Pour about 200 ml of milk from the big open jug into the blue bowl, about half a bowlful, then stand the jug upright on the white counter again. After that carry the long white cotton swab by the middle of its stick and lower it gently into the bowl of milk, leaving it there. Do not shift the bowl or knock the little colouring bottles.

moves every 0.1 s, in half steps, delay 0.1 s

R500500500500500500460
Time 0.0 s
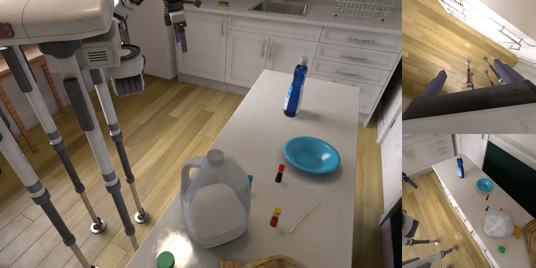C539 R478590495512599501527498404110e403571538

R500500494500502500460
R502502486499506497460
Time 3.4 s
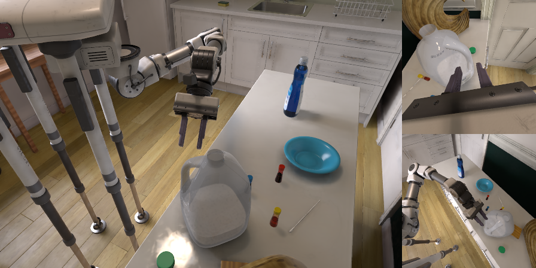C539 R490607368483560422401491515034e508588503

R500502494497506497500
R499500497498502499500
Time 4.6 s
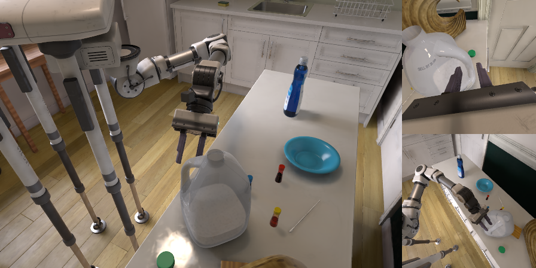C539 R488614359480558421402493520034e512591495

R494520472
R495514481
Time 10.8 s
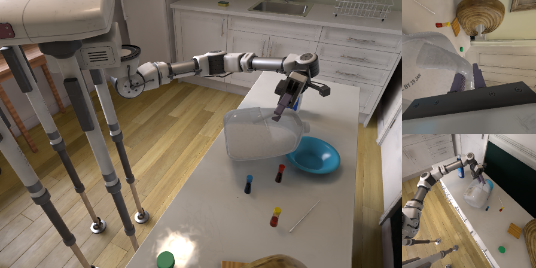C539 R550604398444529422499406466018e513608497

R502494501500500515500
R504500500500500517500
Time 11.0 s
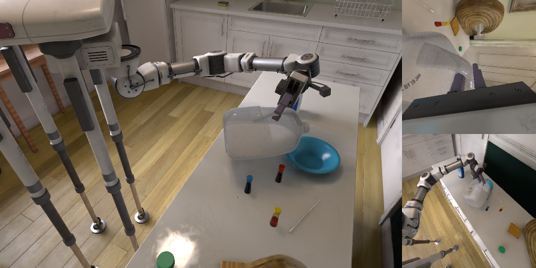C539 R550604397443527422502406466018e513608497

R506504500500502517500
R506506500500502517500
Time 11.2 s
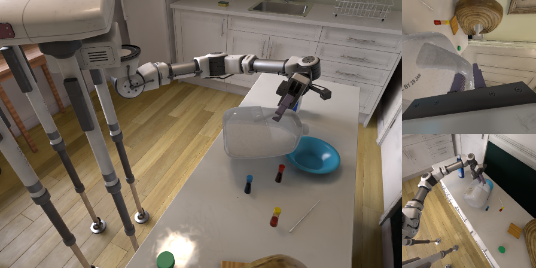C539 R551605397442524422507406466018e513609496

R508506501500500517500
R508504501500500517500
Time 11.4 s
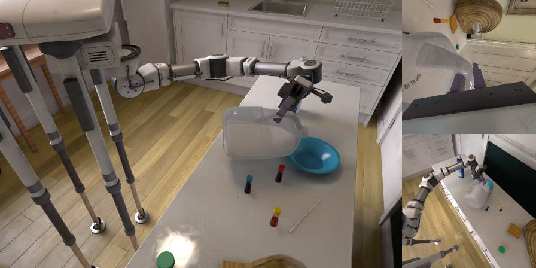C539 R551606397440521423512407466018e514610494

R506498500501500513500
R504494500500500511500
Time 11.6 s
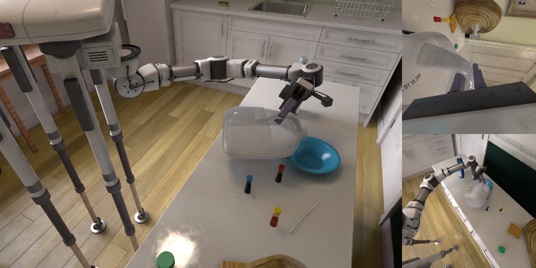C539 R552607398439518423516407466018e514611493

R502492501500498511500
R502492501
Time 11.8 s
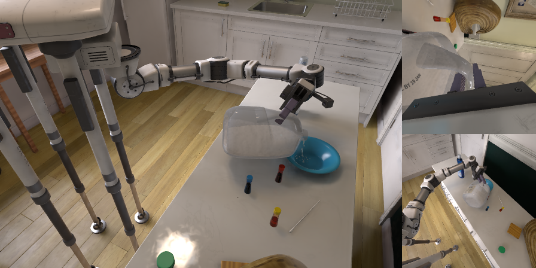C539 R553607397439517423518408466018e515612492

R502494501500500506500
hold
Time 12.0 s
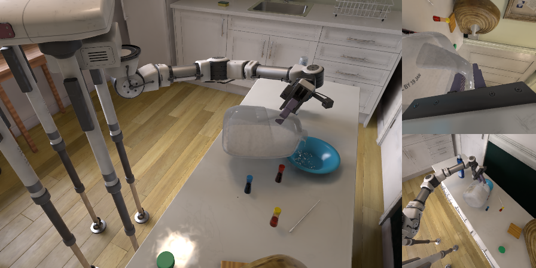C539 R553607398439516422519408466018e515612492

R497494501500500506500
R499492502
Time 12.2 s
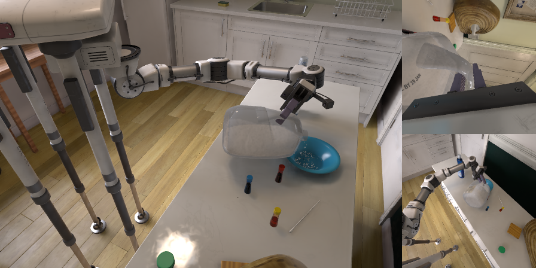C539 R553607397439516423520408466018e515612492

hold
hold
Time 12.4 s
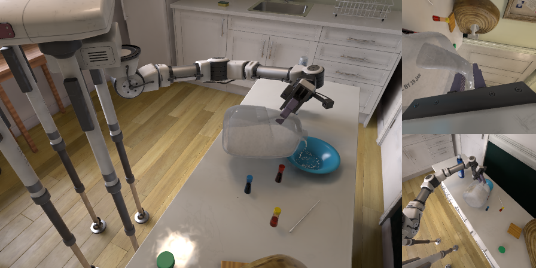C539 R554606398439515423520408466018e515612492

R499494502500500506500
hold
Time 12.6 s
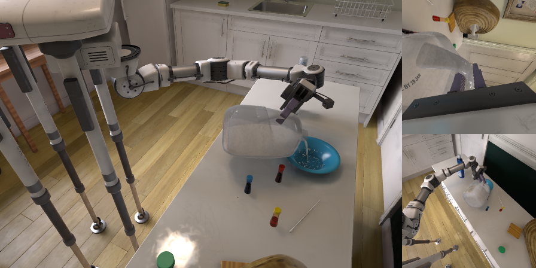C539 R554606398439515423520408466018e515612492

hold
hold
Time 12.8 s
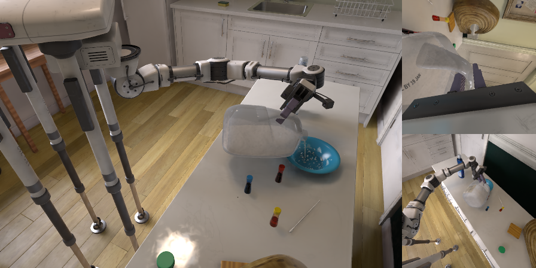C539 R554606398439515423520408466018e515612492

R500494500501500507500
hold
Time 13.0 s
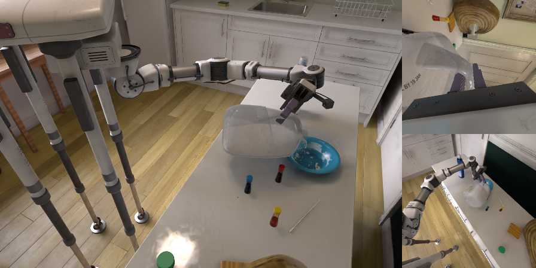C539 R554606398438515423520408466018e515612492

hold
hold
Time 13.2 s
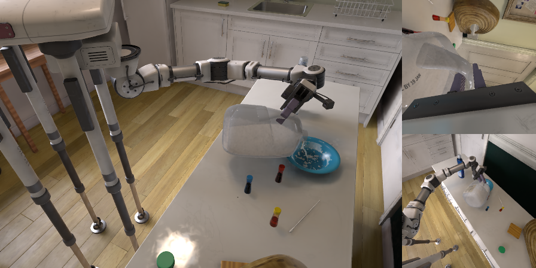C539 R554606398438515423521409466018e515612491

hold
R500492500500500506500
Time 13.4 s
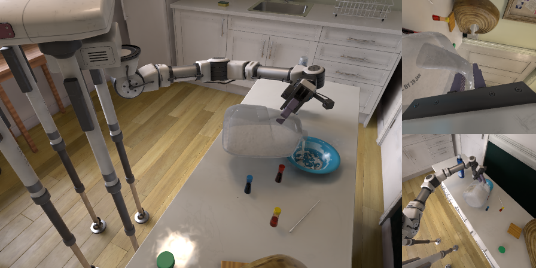C539 R554606398438515423521409466018e515612491

hold
R500494500500500506500
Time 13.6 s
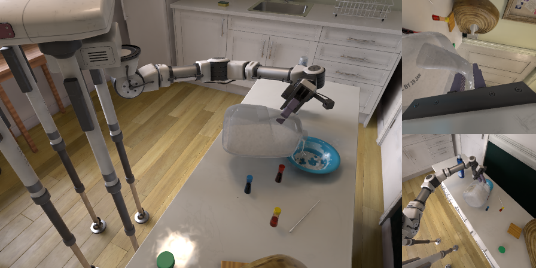C539 R554606397438514423522409466018e515612491

hold
R499494502
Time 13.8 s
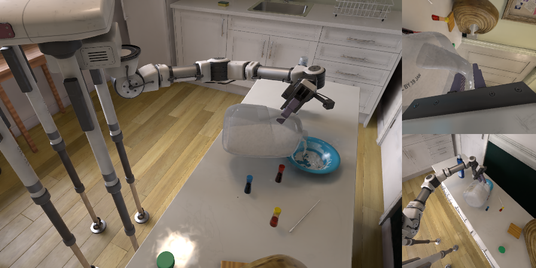C539 R554606397438514423522409466018e515612491

hold
R500494500500500506500
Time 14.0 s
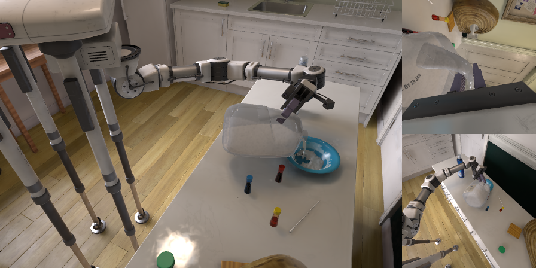C539 R554606398438514423522409466018e515612491

R500494500
hold
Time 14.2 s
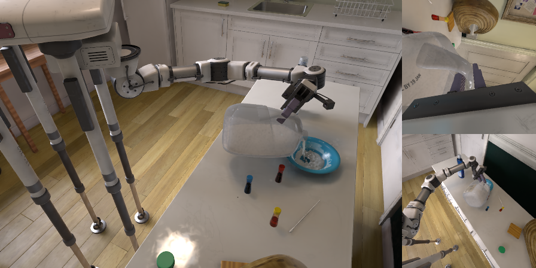C539 R554606398438513423523409466018e515612491

R500494500500500506500
hold
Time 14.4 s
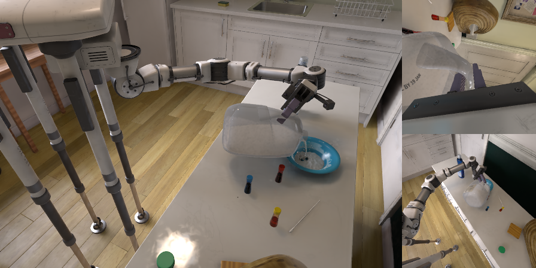C539 R554606398438513423523409466018e515612491

hold
hold
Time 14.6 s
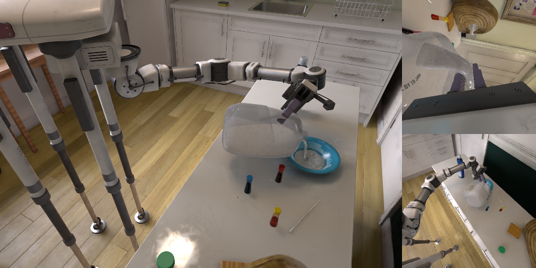C539 R554606397438513423524409466018e515612490

R499494502501500507500
hold
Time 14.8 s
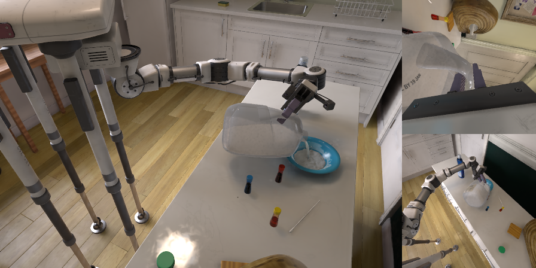C539 R554606397438513423524409466018e515612490

R500494500
hold
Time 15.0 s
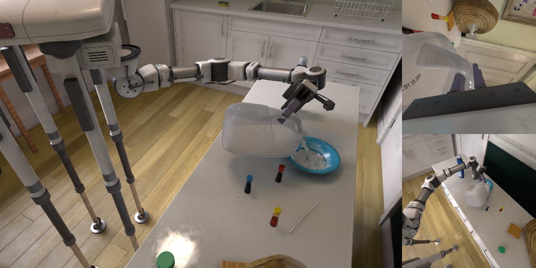C539 R555606398438512423525409465018e515612490

R500494500
hold
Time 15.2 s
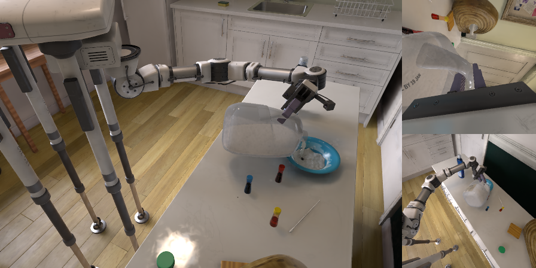C539 R555606398438512423525409465018e515612490

R499496502500500506500
R499496502
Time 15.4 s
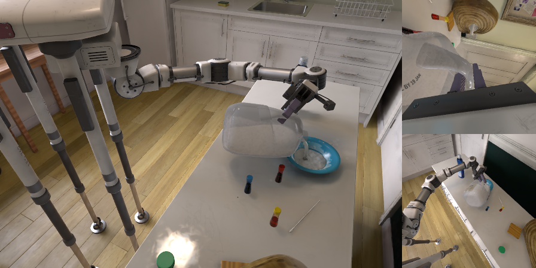C539 R555606397438512423525409466018e515612490

hold
R500494500
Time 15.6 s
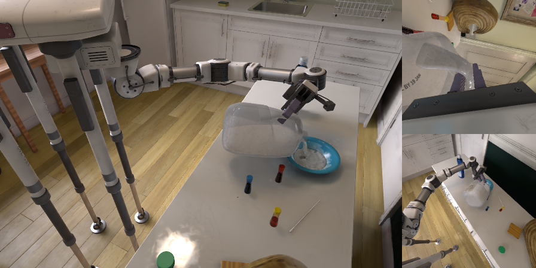C539 R555606398438512423525410466018e515613490

hold
hold
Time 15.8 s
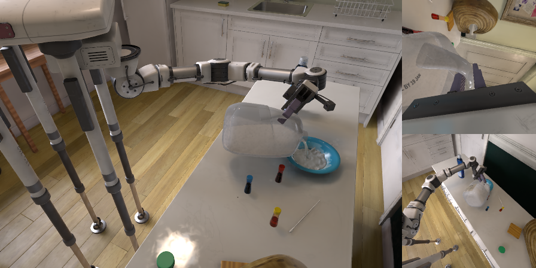C539 R555606398438512423525410466018e516612490

hold
hold
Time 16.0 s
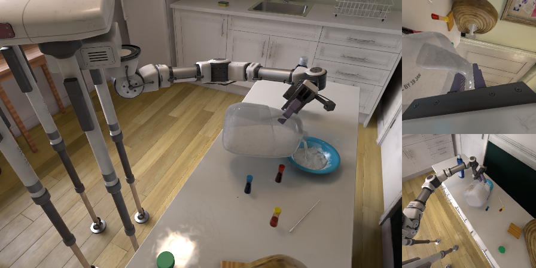C539 R555606398438512423525410466018e516612490

hold
R500496500500500506500
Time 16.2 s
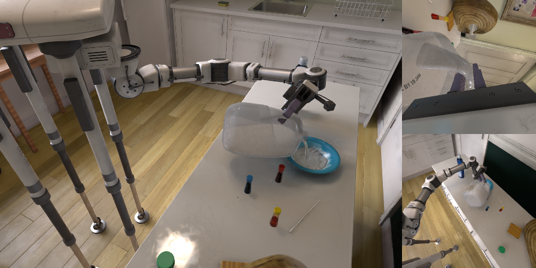C539 R555606398438512423525410466018e516612490

hold
hold
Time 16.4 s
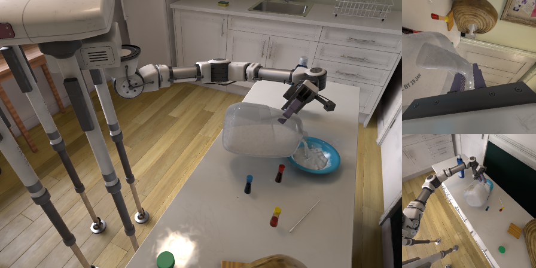C539 R555606397437511423526410466018e516613490

R499494502
hold
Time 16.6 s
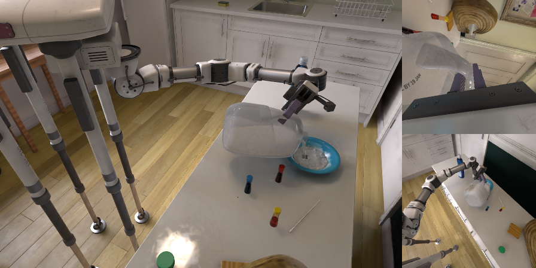C539 R555606397437511423526410466018e516613490

R500494500500500506500
R500496500
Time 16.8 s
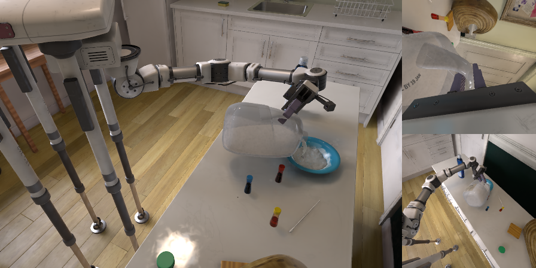C539 R555606398437511423526410466018e516613490

hold
hold
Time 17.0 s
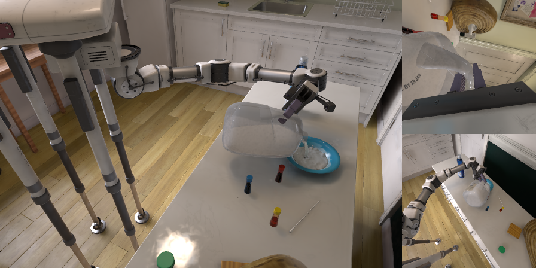C539 R555606398437510423527410466018e516613489

hold
hold
